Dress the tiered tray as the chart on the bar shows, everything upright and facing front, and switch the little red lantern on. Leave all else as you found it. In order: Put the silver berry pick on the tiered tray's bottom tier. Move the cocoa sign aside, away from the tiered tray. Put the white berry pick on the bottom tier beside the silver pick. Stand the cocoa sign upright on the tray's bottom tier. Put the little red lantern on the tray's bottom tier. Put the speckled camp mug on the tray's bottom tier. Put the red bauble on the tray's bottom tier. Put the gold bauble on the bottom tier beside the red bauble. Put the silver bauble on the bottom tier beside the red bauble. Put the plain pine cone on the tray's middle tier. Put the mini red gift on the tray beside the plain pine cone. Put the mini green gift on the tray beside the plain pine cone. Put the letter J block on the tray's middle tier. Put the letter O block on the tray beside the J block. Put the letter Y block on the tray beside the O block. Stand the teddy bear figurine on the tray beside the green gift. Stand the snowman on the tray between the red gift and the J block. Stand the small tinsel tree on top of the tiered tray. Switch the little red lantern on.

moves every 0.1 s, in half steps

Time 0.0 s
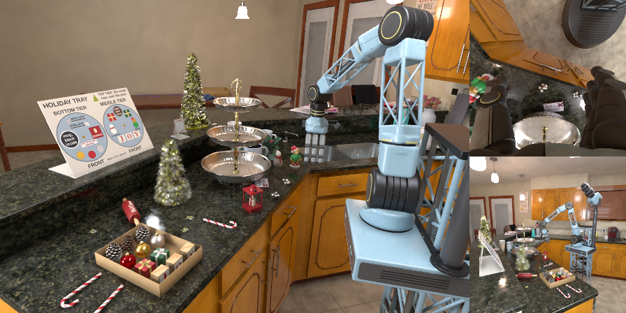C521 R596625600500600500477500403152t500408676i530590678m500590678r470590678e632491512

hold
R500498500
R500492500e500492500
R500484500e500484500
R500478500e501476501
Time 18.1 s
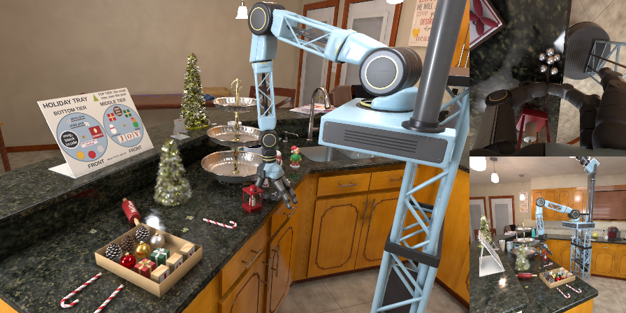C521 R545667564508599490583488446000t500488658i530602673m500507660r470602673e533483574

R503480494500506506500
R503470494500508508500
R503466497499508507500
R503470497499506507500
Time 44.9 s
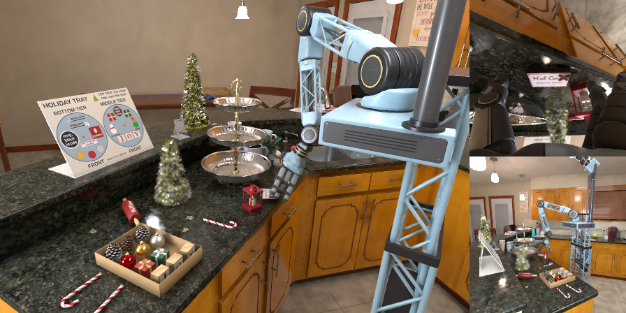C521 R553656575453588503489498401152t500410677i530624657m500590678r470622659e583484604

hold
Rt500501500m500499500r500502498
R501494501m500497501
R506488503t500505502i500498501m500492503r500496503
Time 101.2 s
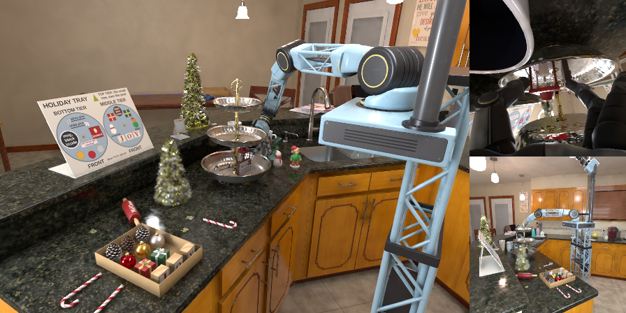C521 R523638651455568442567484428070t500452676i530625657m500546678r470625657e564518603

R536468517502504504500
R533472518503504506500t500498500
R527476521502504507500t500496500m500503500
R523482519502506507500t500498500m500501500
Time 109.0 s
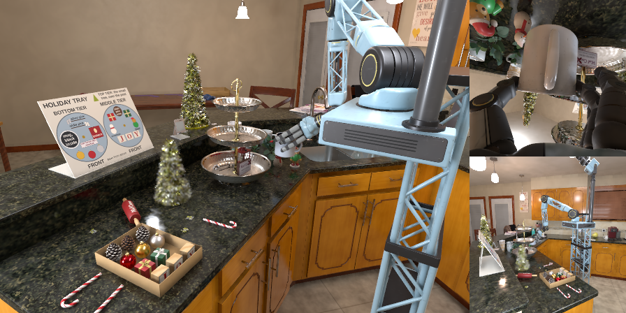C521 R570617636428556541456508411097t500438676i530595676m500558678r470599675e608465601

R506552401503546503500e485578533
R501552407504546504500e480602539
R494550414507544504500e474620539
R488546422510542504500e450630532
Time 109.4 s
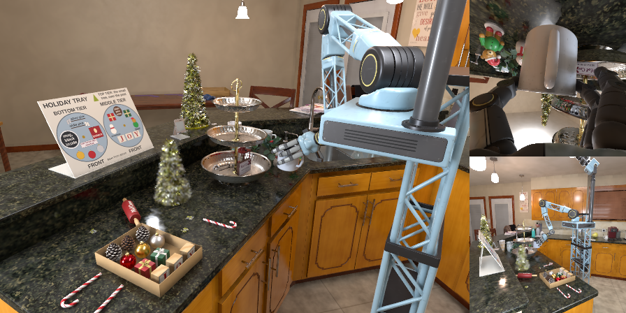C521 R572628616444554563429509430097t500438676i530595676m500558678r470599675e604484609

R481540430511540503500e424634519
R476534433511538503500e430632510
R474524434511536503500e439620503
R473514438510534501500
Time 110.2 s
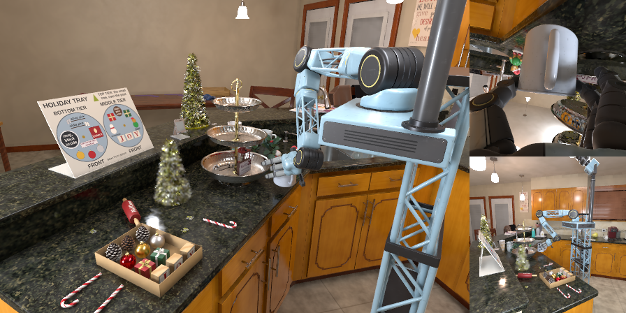C521 R562636588486546588404515477097t500438676i530595676m500558678r470599675e583525610

R436476425490528502500e397496466
R423464421487526505500e384464456
R415454424487524505500
R405448429489522506500
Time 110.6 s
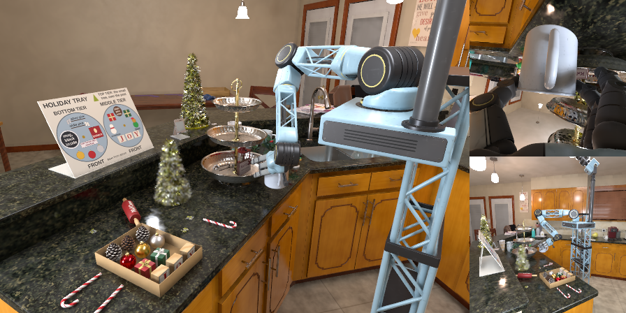C521 R548630572501553585401512494097t500438676i530595676m500558678r470599675e563521602

R397446440492522506500
R390448453494522506500
R383454466499522504500e414440446
R376462482502524504500e389400419
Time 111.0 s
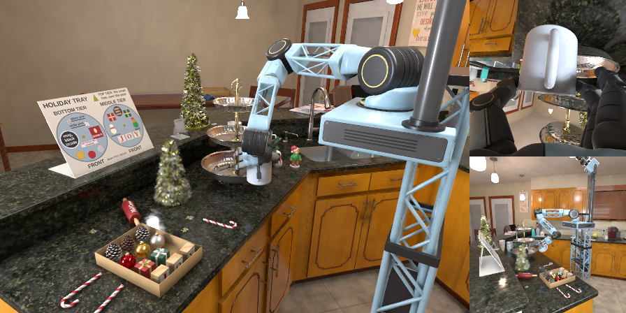C521 R527620561514556581401510510097t500438676i530595676m500558678r470599675e550516595

R367466492503526503500e399408418
R361470503500532503500e416420417
R363476519497536503500e420416407
R364480536494536506500e439430422
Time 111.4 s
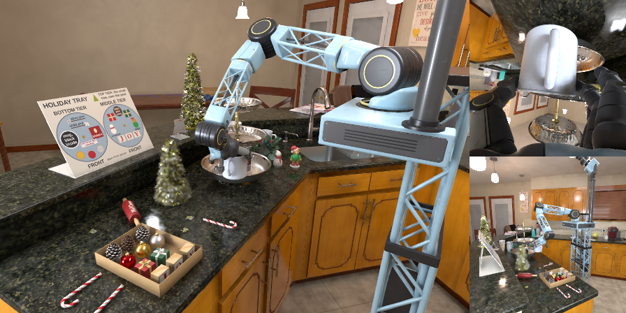C521 R500615562531556577406509532097t500438676i530595676m500558678r470599675e530498577

R370484544490534510500
R390490558485530516500
R413496569481526520500
R434498575478520523500
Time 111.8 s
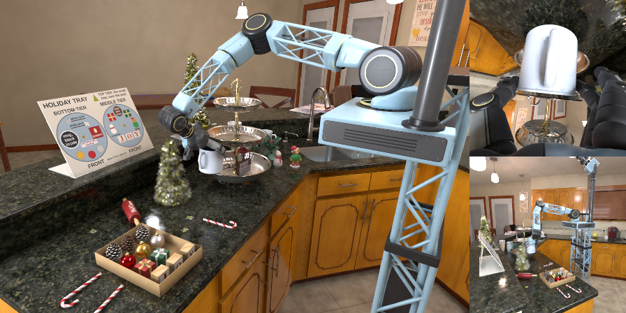C521 R478613570543564564414506551097t500438676i530595676m500558678r470599675e527496573

R451500575478514526500
R473502571481510523500e558502555
R493504562485506519500
R501504540492502512500
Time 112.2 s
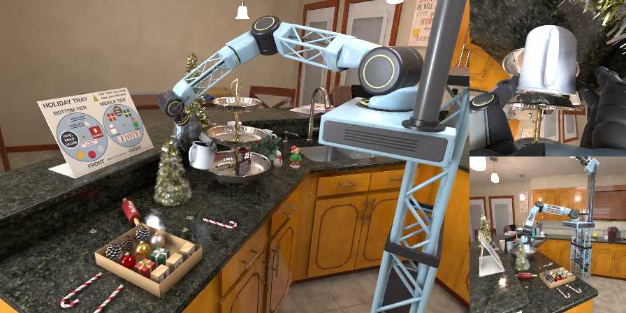C521 R469614585538579548420502560097t500438676i530595676m500558678r470599675e536497582

hold
R501500499500498503500
hold
hold
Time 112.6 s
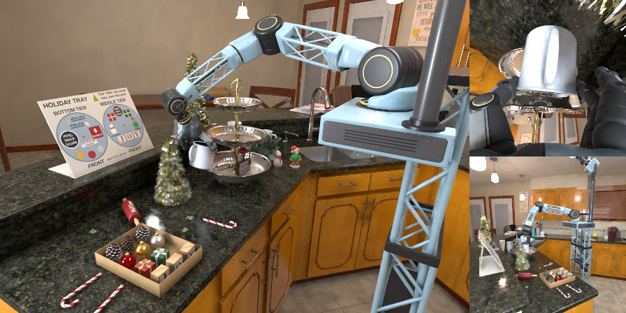C521 R469615587536581547420500560097t500438676i530595676m500558678r470599675e538497584

hold
hold
hold
R516502501497502497500
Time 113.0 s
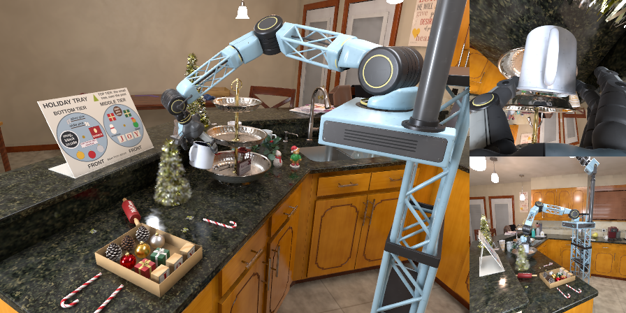C521 R469615587536581547420500560097t500438676i530595676m500558678r470599675e538497584

R531508505494504494500
R536514515497502494500
R530516526
R525516532506498497500
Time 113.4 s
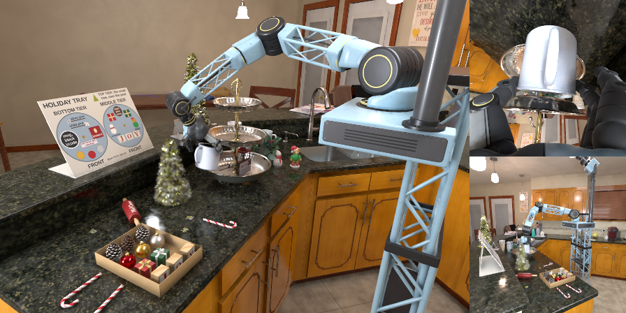C521 R475618590539580546421504561097t500438676i530595676m500558678r470599675e541498587

R523514531507498496500
R520510525508498494500
R519510524513500493500
R516508521514500491500
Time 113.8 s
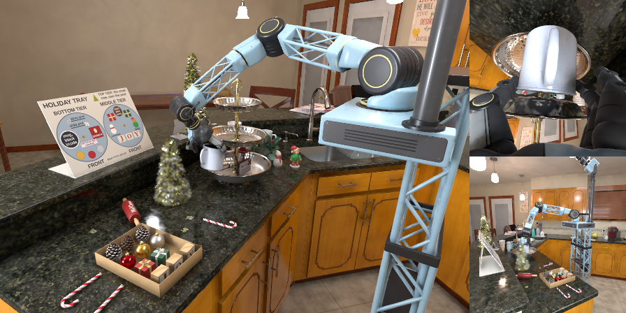C521 R479620595541576550420503560097t500438676i530595676m500558678r470599675e541499587

R516508518515500490500
R514504514515500490500
R516504512517500491500e481516488
R512502511515500490500
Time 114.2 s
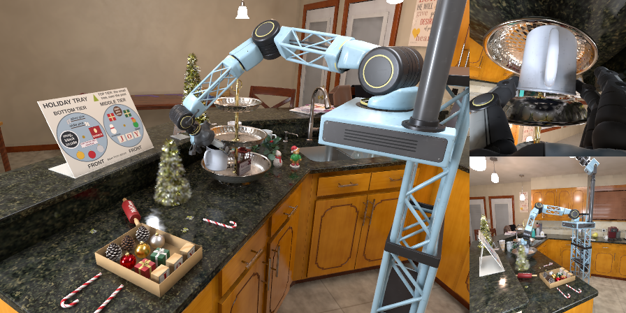C521 R483622600547566559421502561097t500438676i530595676m500558678r470599675e537502584

R510506510512498490500
R509510508511498491500
R509514508511498491500
R509516511511498488500
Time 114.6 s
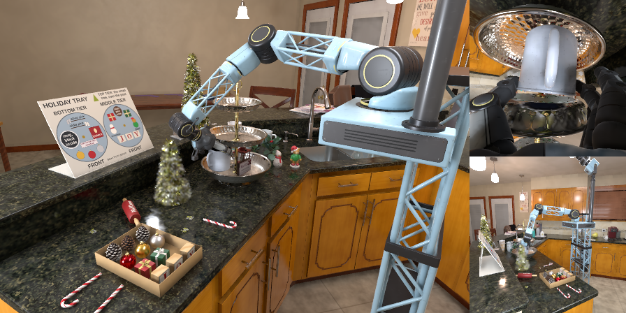C521 R485624602550559564420502560097t500438676i530595676m500558678r470599675e533506581

R510520512510498484500
R517524511507500484500
R521524509504500490500
R526526505497504497500
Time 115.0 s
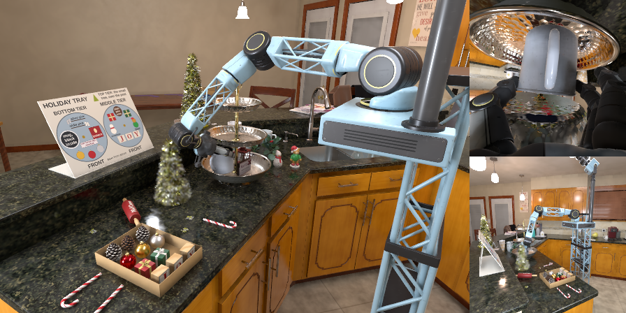C521 R488629605555549567420507560097t500438676i530595676m500558678r470599675e529512579

R526528502494508503500
R523526499494510506500
R518522495496508504500
R511512494497504503500
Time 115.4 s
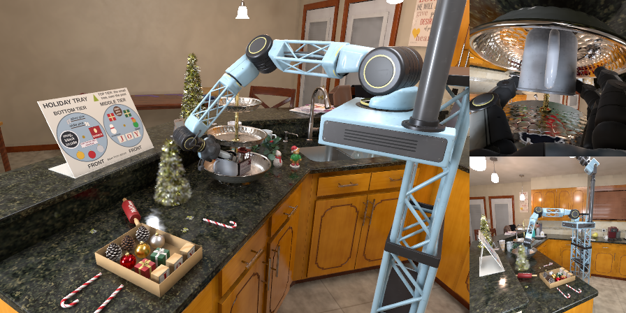C521 R493635605558553562424507564097t500438676i530595676m500558678r470599675e532515581

hold
hold
hold
hold
R500500500
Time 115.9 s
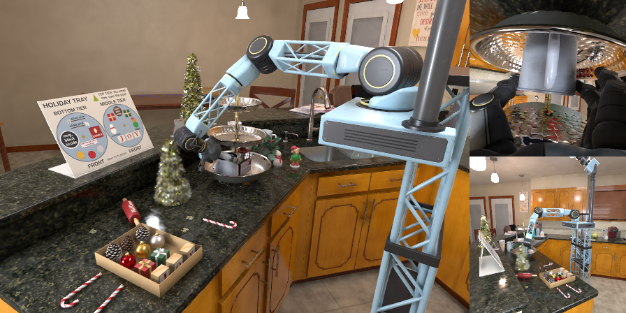C521 R493635604558554562424507565097t500438676i530595676m500558678r470599675e532515582

R500504500
R500504500
R499504499
R499502499
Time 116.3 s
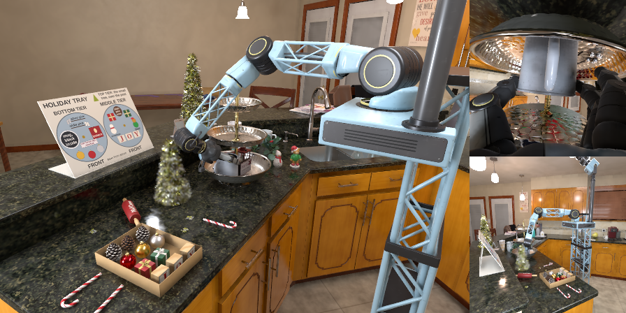C521 R493637604558554562424507565097t500438676i530595676m500558678r470599675e532516582

R500504500
R500496500
hold
hold
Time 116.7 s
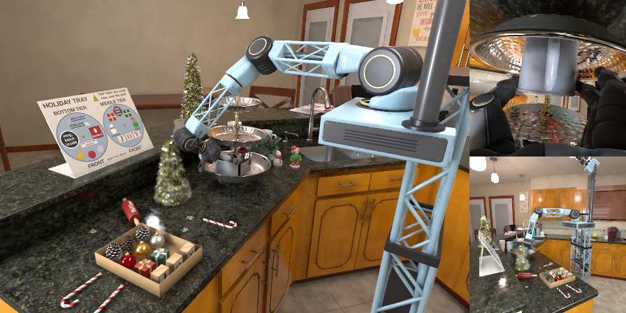C521 R493636604558554562424507565097t500438676i530595676m500558678r470599675e532516581

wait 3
R500500500t500511500m500483499
Rt500501500m500500501
Rt500499500m500501500
hold
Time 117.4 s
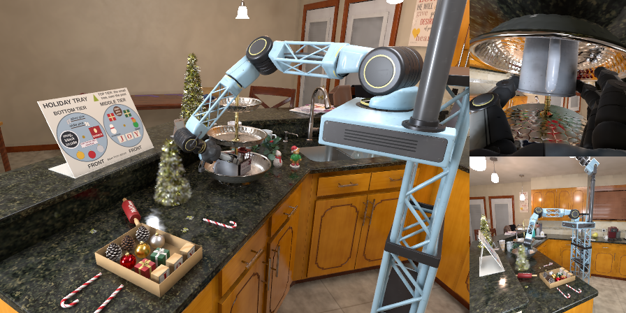C521 R493637604558554562424507565101t500436676i530595676m500561679r470599675e532516581

Rt500499500m500500499
Rt500499500
Rt500497501m500502500
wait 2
Rt500497500i500513493m500504500r500512493
Rt500495499i500517491m500506500r500518488
